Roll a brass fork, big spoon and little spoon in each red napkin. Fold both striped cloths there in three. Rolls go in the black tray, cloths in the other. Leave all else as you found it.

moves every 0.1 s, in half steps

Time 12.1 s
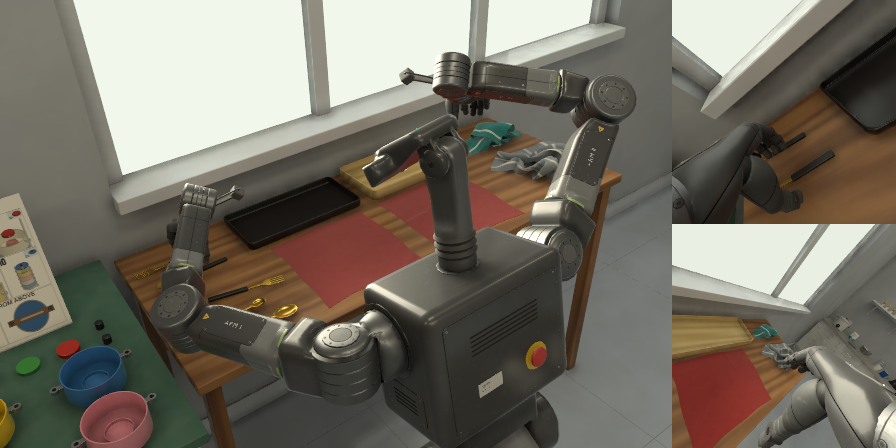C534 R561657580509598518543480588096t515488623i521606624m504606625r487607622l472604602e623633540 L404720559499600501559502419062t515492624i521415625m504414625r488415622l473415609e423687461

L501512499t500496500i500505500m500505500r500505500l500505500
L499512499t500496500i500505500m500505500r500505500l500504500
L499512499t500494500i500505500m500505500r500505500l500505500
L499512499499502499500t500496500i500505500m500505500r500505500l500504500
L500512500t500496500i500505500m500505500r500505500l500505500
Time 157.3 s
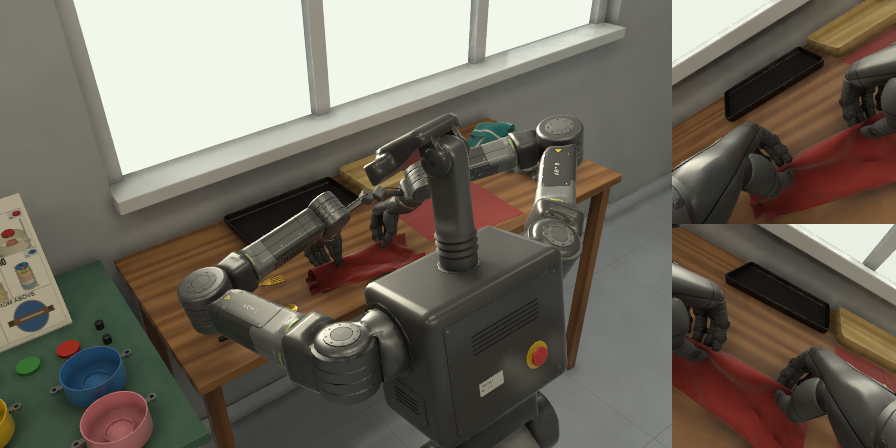C534 R515726566488598482450510586004t516541621i521559624m504561625r487559622l472561609e612662559 L487726549522598502551490414008t515463624i521441625m504439625r487444622l472442610e431687472

Rt500502500m500498500r500498500l500498500 Lt500497500i500505500m500504500r500506500l500506500
Rt500502500i500498500r500498500 Lt500496500i500505500m500505500r500506500l500506500
Rt500502499i500497499m500498499r500498500l500498500 Lt500495500i500505500r500507499l500506500
Rt500502499 Lt500502500i500498500m500499500r500498499l500499500
R500500497t500499500i500499500m500499500r500501500l500501500 L499500496t500508500i500493500m500495500r501491499l500488500
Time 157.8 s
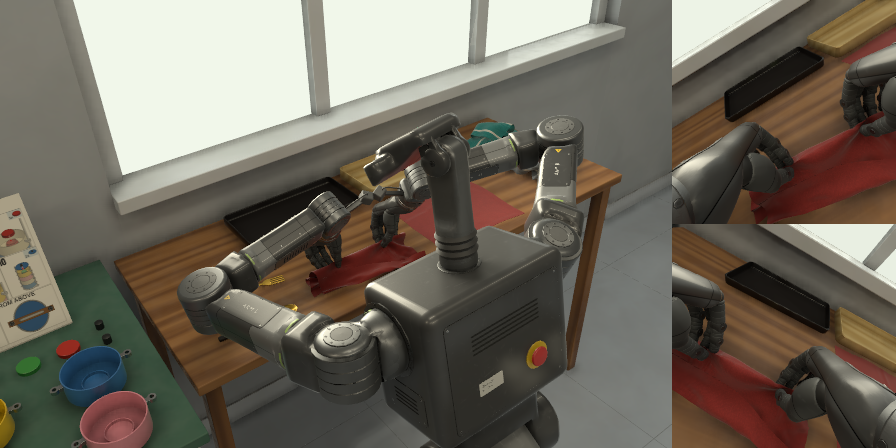C534 R515726566488598482450510586000t516543621i521557624m504559624r487557622l472559609e612662559 L486726550522598502550490414000t515460625i521446626m504444625r487450622l472450610e431687472

R500502497t500493502i500503501m500502501r500504500l500504500 L499502496501500501500t500503500i500498500m499500500r500494500l500494499
R500504494503502503500t499485503i500509501m500508501r500510500l500508500 L500504497504502502500t500505500i500495500m500497500r500493500l500491500
R500504494506502503500t499490503i500505501m500504501r500505500l500505500 L502506496506502503500t500501500i500498500m500499500l501496500
R500506494507500505500t500489502i500508501m500507501r500508500l500508500 L502508496506500503500t500507500i500492500m500492500r500491500l500492500
R500508494507500505500t500496500i500502500m500502500r500502500l500503500 L503508494507500505500t500501500i500499500m500499500r500498500l500498500
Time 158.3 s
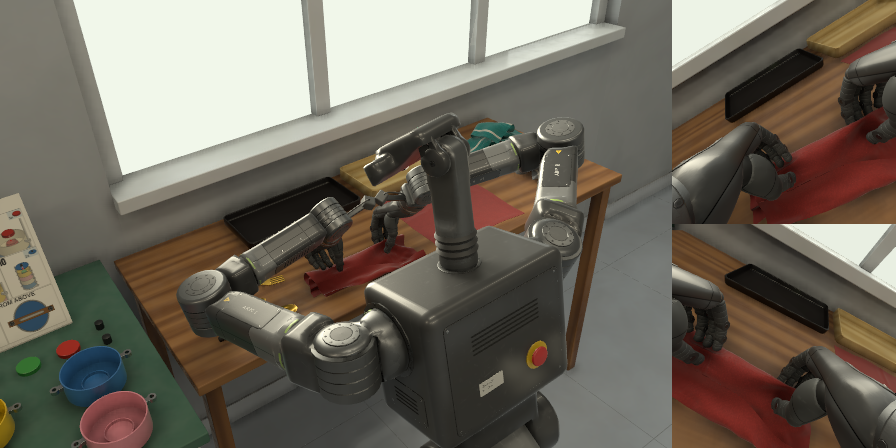C534 R515727566486598485450506586020t515530625i521565625m504565625r487565622l472566610e612663559 L487727549520598505550494414014t515467625i521438626m504439625r487438622l472437610e431688472

R503508494507500505500t500492500i500507500m500507500r500507500l500508500 L502506493507500505500t500506500i500495500m500495500r500495500l500494500
R503504494508500503500t500499500i501500500m500500499r500501500l500501500 L502502493507500505500t500501500i500499500m500499500r500499500l500498500
R502496496t500495500i500505500m500505500r500505500l500505500 L500496494506500503500t500507500i500494500m500493500r500494500l501493500
R502490496504500502500t500498500i500501500m500501500r500502500l500501500 L499492496t500501500i500499500m500499500r500499500l500499500
R501486499t500493500i500507500m500507500r500507500l500507500 L497488497t500506500i500494500m500494500r500494500l500494500
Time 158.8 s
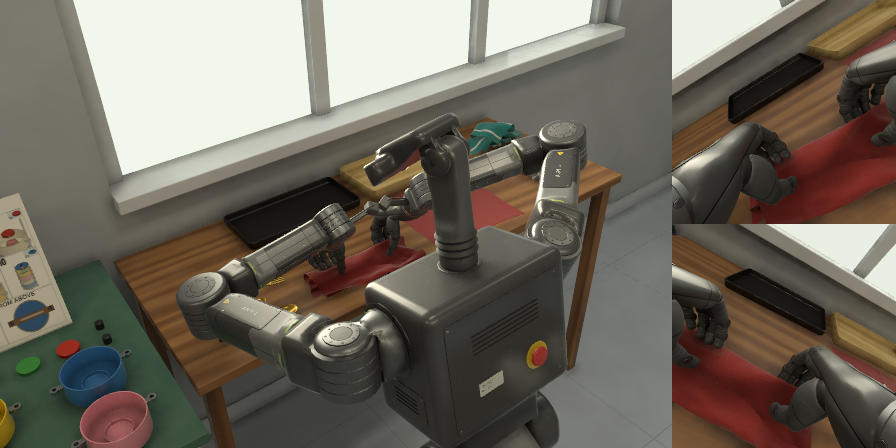C534 R516728565483598490450500587033t515523624i521571625m504571625r487572622l472573610e614664559 L487728549517598509550500413026t515474625i521433626m504433625r487432622l472430610e430689471

R501486499t500498500i500502500m500501500r500501500l500502500 L500486497t500501500i500499500m500499500r500499500l500499500
R501486499t500494500i500506500m500506500r500506500l500506500 L500486497t500506500i500494500m500494500r500494500l500494500
R500486497t500499500i500501500m500501500r500501500l500501500 L500486497t500501500i500499500m500499500r500499500l500499500
R500486497t500493500i500506500m500507500r500507500l500506499 L497486497t500506500i500494500m500494500r500494500l500494500
R500486497t500499500i500501500m500501500r500501500l501501499 L499486496t500501500i500499500m500499500r500499500l500499500
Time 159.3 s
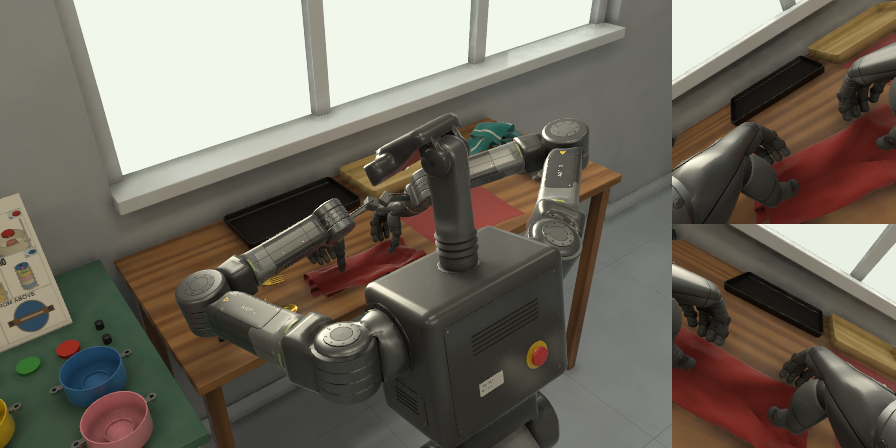C534 R516725565483598490450500587046t515516625i521577625m504578625r487578622l472580609e615663558 L486725548517598509550500413038t514479625i521427626m504427625r487426622l472424610e430688471

R501486499t500494500i500506500m500506500r500506500l501506500 L499488496t501506500i500494500m500494500r500494500l500494500
R501486499t500499500i500501500m500501500r500501500l500502500 L499488496t501501500i500499500m500499500r500499500l500499500
R501486499t500493500i500507500m500507500r500506500l500506500 L497486497t500506500i500494500m500494500r500494500l500494499
R500488497t500499500i500501500m500501500r500501500l500503500 L497486497t500501500i500499500m500499500r500499500l500499499
R500488497t500494500i500506500m500506500r500506500l500506500 L500486497t500507500i500494500m500494500r500494500l500494500
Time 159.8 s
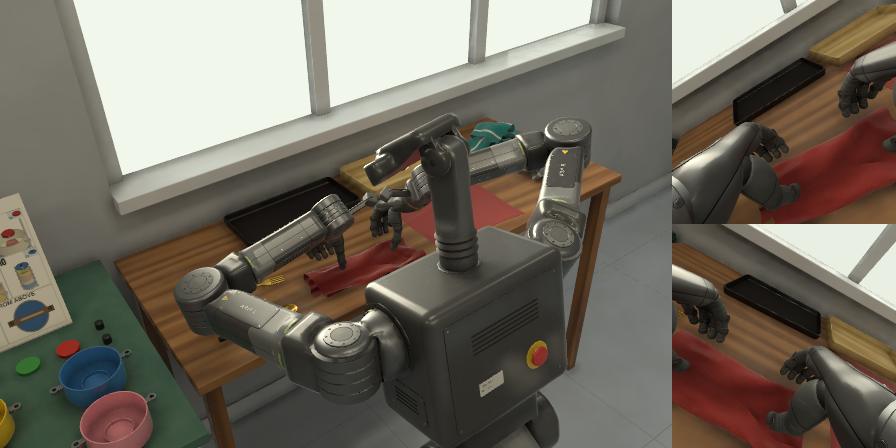C534 R516722565483598490450500587056t514511625i521583625m504583625r487583622l472587609e615662558 L486722548517598509550500413047t515484625i521422626m504422625r487421622l472420609e430686471

R500486497t501498500i500501500m500501500r500502500l500501500 L500486497t500501500i500499500m500499500r500499500l500499500
R501486499t501493500i500507500m500507500r500507500l501502500 L499486496t500507500i500494500m500494500r500494500l501494500
R501486499t500498500i500502500m500502500r500501500l501500500 L499486496t500501500i500499500m500499500r500499500l501498500
R500488497t500495500i500505500m500505500r500505500l500503499 L499488496t500507500i500494500m500494500r500494500l500494500
R500488497l499503499 L500488497t500508500i500492500m500492500r500492500l500494499
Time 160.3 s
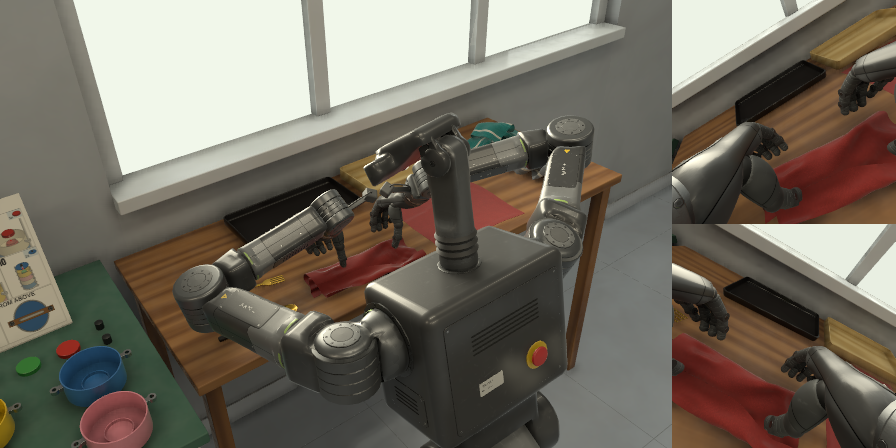C534 R517720566483598490450500587067t515506625i521588626m504588625r487588622l473589609e616661557 L486719548517598509550500413057t515489625i521417626m504417625r487416622l472413609e430685471

R500490497
R500492497 L499492499l500497499
R500494497l500501500
hold
hold
hold
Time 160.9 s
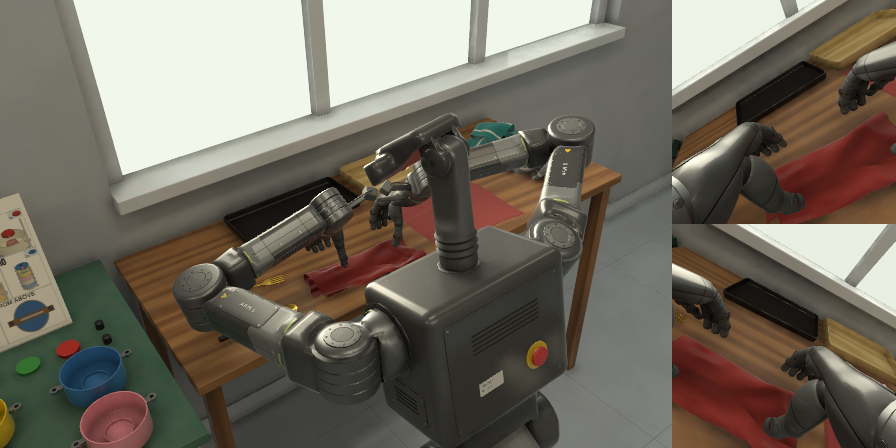C534 R517718565483598490450500587072t515503625i521590626m504590625r487591622l472592608e616661557 L486718548517598509550500413072t515497625i521410626m504409625r487409622l472407608e430684471

Ri499501500
Rt500497500i498504500m500488497r500494499l500499500
Rt500491500i497510500m501469485r501472491l502484503
Rt500487499i495513499m502457462r502452469l505460493
Rt500488498i496510498m502468456r503458453l507450466
Rm501485470r502479456l505465451
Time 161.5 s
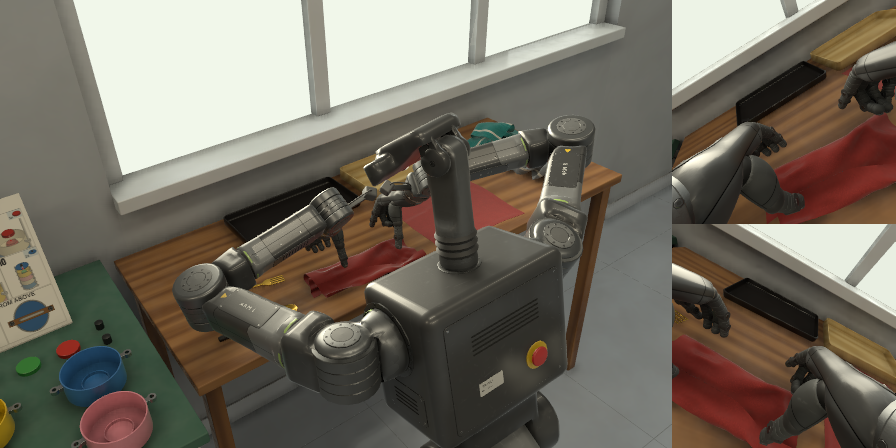C534 R517718565483598490450500587069t515491624i516604624m505547590r489544592l478548601e616661557 L486718548517598509550500413072t515497625i521410626m504409625r487409622l472407608e430684471

Rr501496475l501490462
Rm500499494l499502481
Rl500502494
Rt500503501i499499500r500500499l500501497
R495494494t500501501i500501500r500500499 L493492493
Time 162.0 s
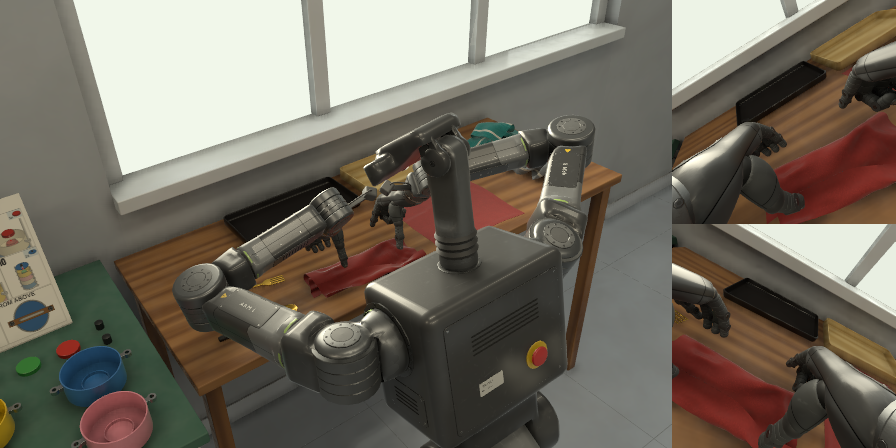C534 R517718565483598490450500587070t515488623i515603625m506543574r490540567l479539561e616661557 L486718548517598509550500413072t515497625i521410626m504409625r487409622l472407608e430684471

R489486488500500497500t500504501i500498500 L482486486
R481476479502500496500t500503501 L466478480501498501500
R473468470505500493500t500502501 L455470474500496503500e473480468
R465464464505500493500t500505500i500499499 L444464467500496503500e469476460
R459462461505500493500t500504500e437456505 L438460464499496501500e468476453
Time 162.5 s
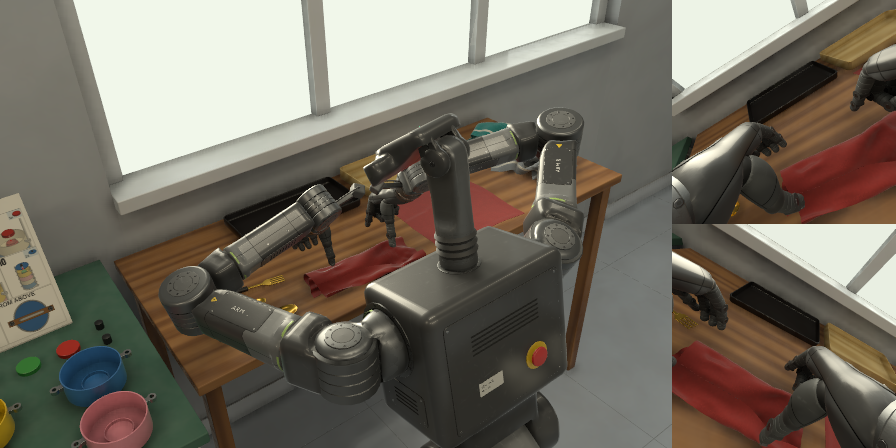C534 R512713560486599492450500587062t515493625i515596627m506543574r490540566l478539560e608656559 L478713543516598510552500414072t515497625i521410626m504409625r487409622l472407608e425681465

R455466460505500493500t500504500 L434458463499496501500
R451474455505500493500t500504500i500502499 L434454463498496504500
R448488455t500505500i500498498 L433458461498494504500
R445496458502500496500i499503499 L434460463
R447500459t500504500i500509498 L434464460497496503500
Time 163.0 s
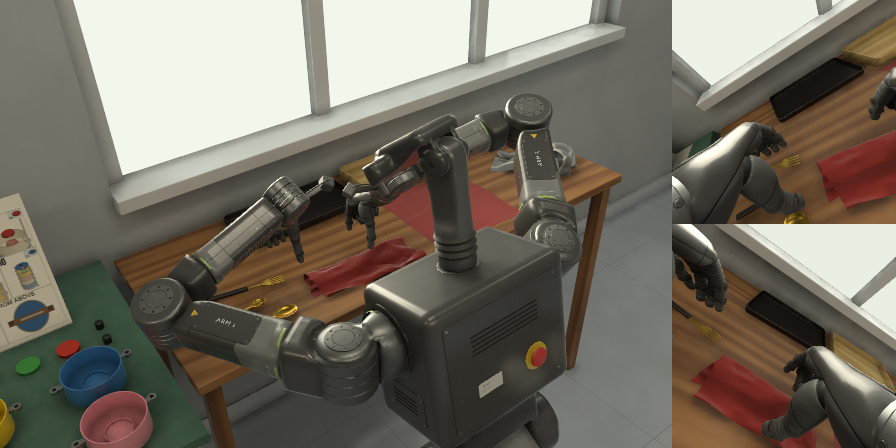C534 R501708551491599494450500587052t515500625i515592627m506543574r490540566l478539560e590648559 L462704535513599509555501416072t515497625i521410626m504409625r487409622l472407608e417677451

R445502458501500499500i500504499 L431466460
R447502456501500499500t500505500i500494500m500500499r500500498l501500498 L431474457498498504500e482488438
R448502458503500497500t500501500i500498500m501500500r500500499l501500500e423486486 L431478457498500504500e482490433
R448502458t500503495i500496499e426488484 L430480455498500504500
R447502459501500499500t500504492i500492492m500500501r500500501e426492481 L430478455497500503500
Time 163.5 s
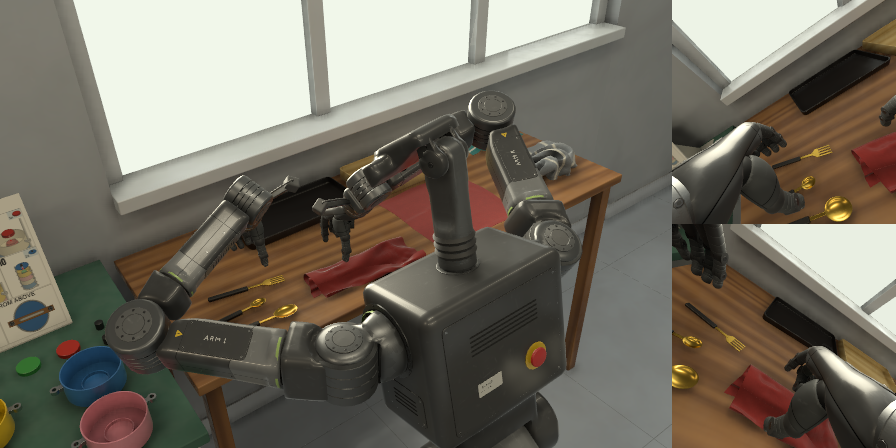C534 R486709540494600496450500587049t515505624i515594626m507543574r490540565l479539560e571645557 L443697524510599508556501417072t515497625i521410626m504409625r487409622l472407608e413674434

R447502459501500499500i500489490e426496478 L431480457497500503500
R448504458500500497500t500503493i500495492e428494474 L433480458497500503500
R448502458501500499500t500505491i500496492e428498471 L433480458498500504500
R450500459501500499500t500504496i500499499 L431478457498500504500
R448502458503500497500t499505498i500495498m500500498r500500499l500500499 L430480455498500504500
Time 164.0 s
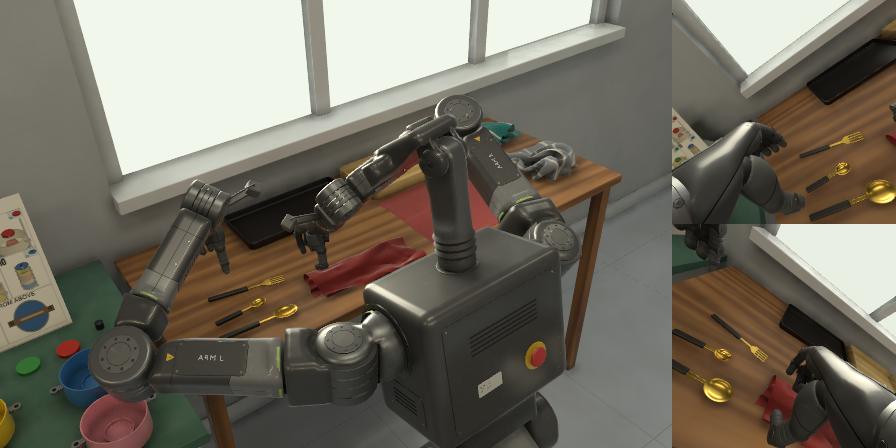C534 R472710530496600497450500587035t515513611i515582613m506543575r490540566l479539560e553643550 L425692513508600506556501417072t515497625i521410626m504409625r487409622l472407608e412673419

R448502461t500503496i500497495m500500499r500501500 L431480457497500503500
R447504459501500499500t501503495i501497493r500501500 L431480457497500506500
R448502461501500499500t501502496i501498495m500500501r500500501 L431480457
R448502458501500499500t501504498i501496498e438520464 L431480457498500504500
R448502458501500499500t501505500e439544471 L431480457497500503500
